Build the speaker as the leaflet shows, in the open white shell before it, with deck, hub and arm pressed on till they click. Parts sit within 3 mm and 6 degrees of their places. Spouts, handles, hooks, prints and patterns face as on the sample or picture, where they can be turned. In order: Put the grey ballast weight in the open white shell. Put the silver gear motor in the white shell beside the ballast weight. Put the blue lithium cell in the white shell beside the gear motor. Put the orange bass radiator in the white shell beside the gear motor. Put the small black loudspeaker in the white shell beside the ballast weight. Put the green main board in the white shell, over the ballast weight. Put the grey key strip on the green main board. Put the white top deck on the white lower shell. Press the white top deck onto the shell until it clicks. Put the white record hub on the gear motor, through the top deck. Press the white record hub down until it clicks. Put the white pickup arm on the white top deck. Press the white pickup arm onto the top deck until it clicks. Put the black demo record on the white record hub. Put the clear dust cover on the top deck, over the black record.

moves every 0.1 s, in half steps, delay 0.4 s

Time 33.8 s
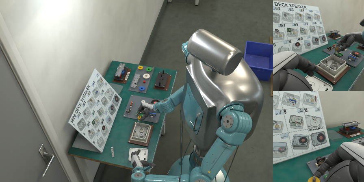C549 R483873522445579472455500589009t515529624i516562625m507545563e569835566 L491862450552567553571500430096t515512623i521394624m504394625e551820399

R500514500
hold
hold
hold
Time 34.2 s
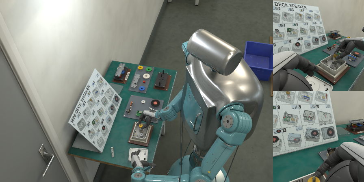C549 R484878514447579470452500588009t515529624i516562625m507545563e566836563 L491862450552567553571500430096t515512623i521394624m504394625e551820399

R500508500
R502516501
R502522501502500501500
R502522501
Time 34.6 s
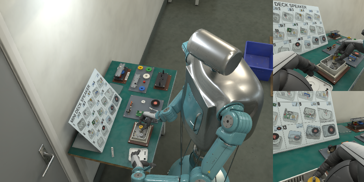C549 R484879514447579469451501587009t515529624i516562625m507545563e566836564 L491862450552567553571500430096t515512623i521394624m504394625e551820399

R500514500
Rt502516496
hold
hold
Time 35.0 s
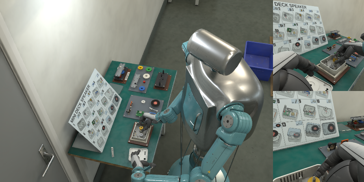C549 R484883514447579470451500587009t515529624i516562625m507545563e566836563 L491862450552567553571500430096t515512623i521394624m504394625e551820399

Rt501508498i501492498
Rt500500499i500499500
Rt500499500i500501500
Rt500498500i500501500
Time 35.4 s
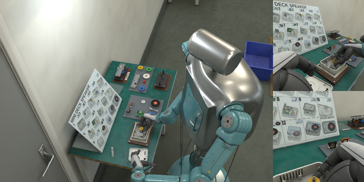C549 R484884514447579470451500587009t515529624i516562625m507545563e566836563 L491862450552567553571500430096t515512623i521394624m504394625e551820399

Rt500498500i500502500
Rt500498500i500503500
Rt500498500
Rt500499500i500504500m500499504
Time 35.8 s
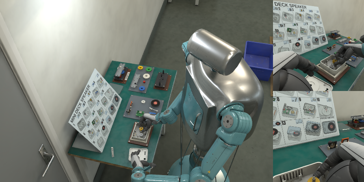C549 R484884514447579470451500587012t515527624i516564626m507545563e566836563 L491862450552567553571500430096t515512623i521394624m504394625e551820399

Rm500500506
Rm500500506
Rm500500506
Rm500499505
hold
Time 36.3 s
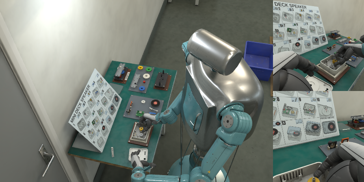C549 R484884514447579470451500587016t515525624i516567626m507544564e566836563 L491862450552567553571500430096t515512623i521394624m504394625e551820399

Rm500500502
Rm500500502
R500492500
R500476500
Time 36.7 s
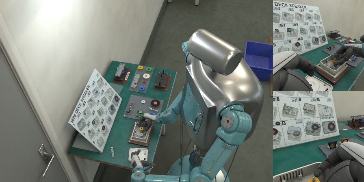C549 R484884514447579470451500587016t515525624i516569626m507544571e566836563 L491862450552567553571500430096t515512623i521394624m504394625e551820399

R500466500
R500462500
R500472500
hold
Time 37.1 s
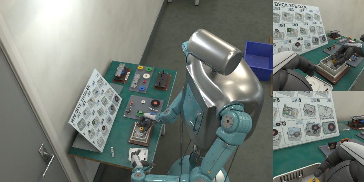C549 R484882514447579470451500587016t515524624i516569626m507543574e566836563 L491862450552567553571500430096t515512623i521394624m504394625e551820399

R500498500
hold
hold
Rt500499501i499502500
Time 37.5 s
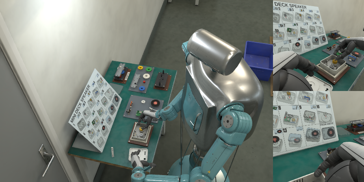C549 R484876514447579470451500587016t515524624i516569626m507543574e567836564 L491862450552567553571500430096t515512623i521394624m504394625e551820399

Rt500492502i499511501
Rt500479502i499524501
Rt500469499i500531498
Rt501471497i501526497
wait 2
Rt500497499
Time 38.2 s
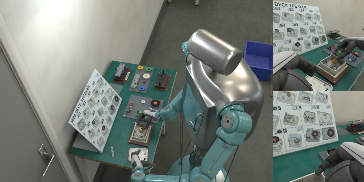C549 R484876514447579470451500587037t515512626i514585627m507543574e567836564 L491862450552567553571500430096t515512623i521394624m504394625e551820399

hold
hold
R501500503501492498500t500504501i500494502
R502498507501480496500t500512502i500489502
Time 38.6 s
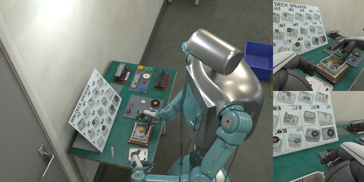C549 R484876514447579470451500587071t516488623i516606624m507543574e567836564 L491862450552567553571500430096t515512623i521394624m504394625e551820399

R501498509503470497500t500515501i500484500
R502500511503466497500t499514497i499488497
R502500511504464495500t499511492i499490491
R502498511504462495500t500511485i500490484
R502498511504462495500t501510485i501490485
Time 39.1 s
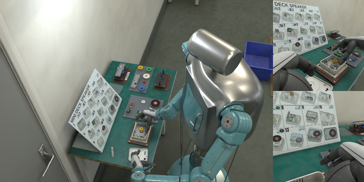C549 R485876515451580466443500582060t516495624i516597626m507543574e566835570 L491862450552567553571500430096t515512623i521394624m504394625e551820399

R504500512504462495500t500505491i500497492
R502500511505462498500i500501500
R502498511505462498500t500508498i501494500m500500498
R503498510505462498500t500502498i500498498m499500500
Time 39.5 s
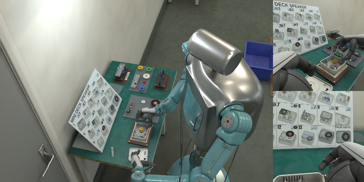C549 R486876516462583458426500567038t515509617i515583617m507543574e563831580 L491862450552567553571500430096t515512623i521394624m504394625e551820399

R501498509505462498500t501508499i501492498m500500499
R501500509505462498500t500498499i500502499m500500501e447454547
R502498505504462499500e410436549
R502498507506462500500e380416544
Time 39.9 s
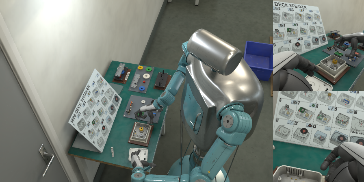C549 R487876518477585453410500543030t515516608i516578610m507543574e556824593 L491862450552567553571500430096t515512623i521394624m504394625e551820399

R500500513507464498500i500501500e381410530
R501500515507464498500e407418518
R504500514507462498500e429430509
R504500512506462500500e446440504
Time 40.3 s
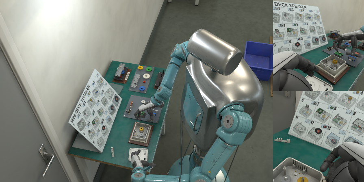C549 R488875520493587452401499513026t516518606i516576608m506543574e537809606 L491862450552567553571500430096t515512623i521394624m504394625e551820399

R503500510506462500500e456450499
R504498508506462500500e463456497
R504498508506462502500
R503500510506462502500
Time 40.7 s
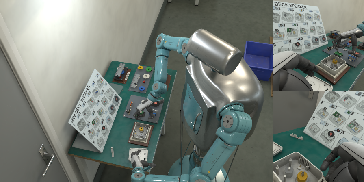C549 R489876523506590456401500486027t516517606i516576608m506543574e520794609 L491862450552567553571500430096t515512623i521394624m504394625e551820399

R506500508506462502500
R504498506506462502500
R504500506505462504500
R504500508505462504500e468470482
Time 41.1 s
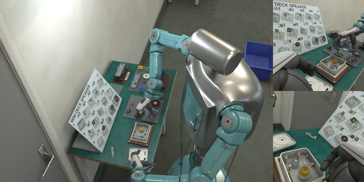C549 R490875525516592463409500459027t516517606i516576608m506543574e514786608 L491862450552567553571500430096t515512623i521394624m504394625e551820399

R506500508505462504500
R504498508505462504500
R506500506503462503500
R504500506502462505500
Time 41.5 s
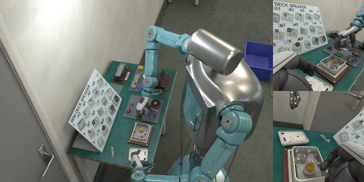C549 R492876527523593472424499436027t516517606i516576608m506543574e508779606 L491862450552567553571500430096t515512623i521394624m504394625e551820399

R506500508502462505500e487492489
R506498506502462505500e495498496
R506500508504462506500e502506501
R506500508504464506500e507510505
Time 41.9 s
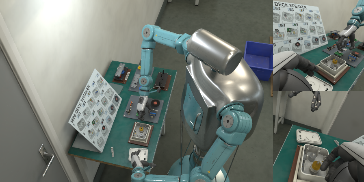C549 R493875528526595481442499419027t516517606i516576608m506543574e504776603 L491862450552567553571500430096t515512623i521394624m504394625e551820399

R506500508502464505500e509514505
R506500508501462504500
R506500508500462506500
R506500506500462506500
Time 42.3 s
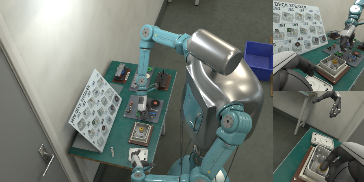C549 R494875530526596490467499406027t516517606i516576608m506543574e503776602 L491862450552567553571500430096t515512623i521394624m504394625e551820399

R508500507500462506500
R507498509500462506500
R507498509500462506500
R506500508498462506500e488498487
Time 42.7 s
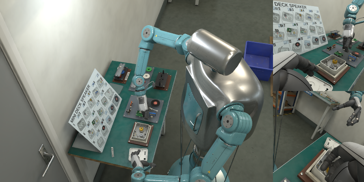C549 R495875533523597498493499400027t516517606i516576608m506543574e504778603 L491862450552567553571500430096t515512623i521394624m504394625e551820399

R507500509498462506500
R507500509498462506500
R507500509498462506500
R507500509497462503500
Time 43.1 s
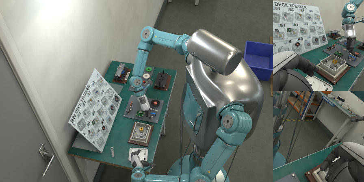C549 R496875535518598504522500402027t516517606i516576608m506543574e503779601 L491862450552567553571500430096t515512623i521394624m504394625e551820399

R507500509496462505500
R506500508496464505500
R506498508496464505500e488496487
R507498511497462503500
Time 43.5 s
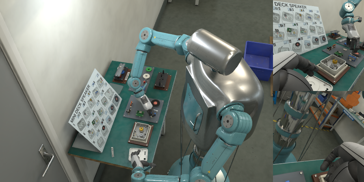C549 R498875537512599506551499414027t516517606i516576608m506543574e500779598 L491862450552567553571500430096t515512623i521394624m504394625e551820399

R507500511497462503500
R507500511496462505500
R507500509494462504500
R506500508495462502500
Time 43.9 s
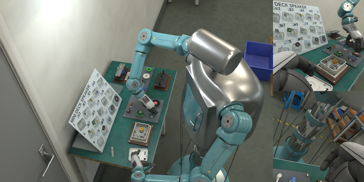C549 R499875539507600506573499431027t516517606i516576608m506543574e498779596 L491862450552567553571500430096t515512623i521394624m504394625e551820399

R505500510496464501500
R507506511496464501500e490500486
R507516511495466502500e489504483
R504526506496476501500e492512482
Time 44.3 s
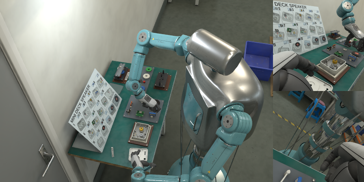C549 R500875541503600504587499451027t516517606i516576608m506543574e497779594 L491862450552567553571500430096t515512623i521394624m504394625e551820399

R501532503
R500524500500498500500
hold
hold
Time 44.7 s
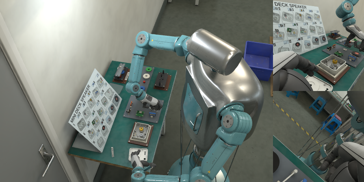C549 R502877543501600500598499478027t516517606i516576608m506543574e495781591 L491862450552567553571500430096t515512623i521394624m504394625e551820399

hold
R500510500
R500520500
R500526500500498500500
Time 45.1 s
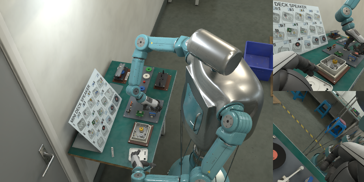C549 R502881543501600500598499481027t516517606i516576608m506543574e495783589 L491862450552567553571500430096t515512623i521394624m504394625e551820399

R500526500
R500522500
R500516500
R500508500
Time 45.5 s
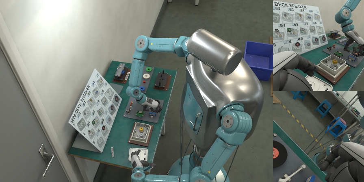C549 R502885543501600500598499481027t516517606i516576608m506543574e495785588 L491862450552567553571500430096t515512623i521394624m504394625e551820399

hold
hold
R500500500t500503500i500497500
Rt501505500i501495500
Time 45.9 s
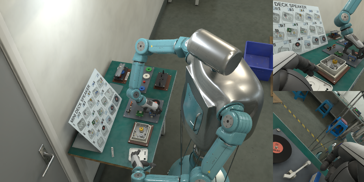C549 R502888543501600500598499482027t516517606i516576608m506543574e495787586 L491862450552567553571500430096t515512623i521394624m504394625e551820399

hold
Ri501495500
Rt500502500i500495500
Rt500498500i500499500
Rt500501499i500497498m500500497
Rt500502499
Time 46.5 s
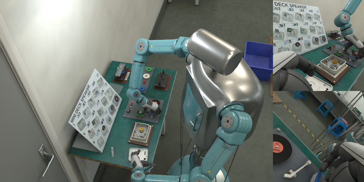C549 R502888543501600500598499482021t517521607i517572608m506543574e495787586 L491862450552567553571500430096t515512623i521394624m504394625e551820399

Rt500505499i500496499m500500497
Rt500504499m500500497
Ri501495499m500500497
Rm500500497
hold
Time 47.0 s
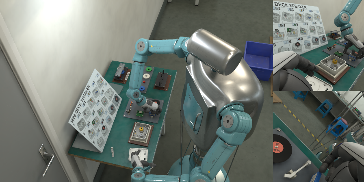C549 R502888543501600500598499481021t517521607i517571607m506543572e495787586 L491862450552567553571500430096t515512623i521394624m504394625e551820399

R500498500m500500497
R500484500
R500466500499502502500
R498456493500512500500m500501498e502470520
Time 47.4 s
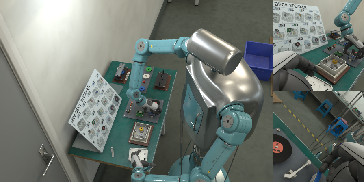C549 R502888543501600500598499482021t517521607i517571608m506543568e495787586 L491862450552567553571500430096t515512623i521394624m504394625e551820399

R495456485500522500500e500470517
R493470478500530500500
R494486476500534500500
R494494476501536498500
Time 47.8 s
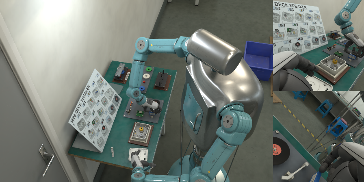C549 R502883543500600500598500480021t517521607i517571608m507543566e495783589 L491862450552567553571500430096t515512623i521394624m504394625e551820399

R492494476500538500500
R492494474500538500500
R494494475498536499500
R492494474498536499500
